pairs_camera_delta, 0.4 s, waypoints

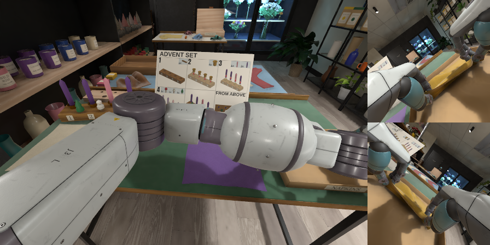R 571 97 554, 2 51 86, -11 -85 51, 0, tips 22 52 151, 31 68 153, 6 66 153. L 386 87 573, 2 53 85, -24 83 -51, 0, tips 21 -52 151, 29 -70 154, 7 -67 152. Base. Head 4 37. Camera 445, 0 -80 -60

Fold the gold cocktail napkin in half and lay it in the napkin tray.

R: position x=+1 y=-22 z=-5 rotation rx=-0.7 ry=-0.2 rz=-0.1 thumb thumb_x=+2 thumb_y=+20 thumb_z=-8 index index_x=-1 index_y=-13 index_z=-6 middle middle_x=+0 middle_y=-6 middle_z=-3 | L: position x=+1 y=-20 z=-5 rotation rx=-0.5 ry=-0.1 rz=+0.0 thumb thumb_x=+2 thumb_y=-19 thumb_z=-8 index index_x=+0 index_y=+15 index_z=-6 middle middle_x=+0 middle_y=+4 middle_z=-2 | base forward=+0 left=+0 turn_left=+0.0 | head pan=+0.1 tilt=+0.0
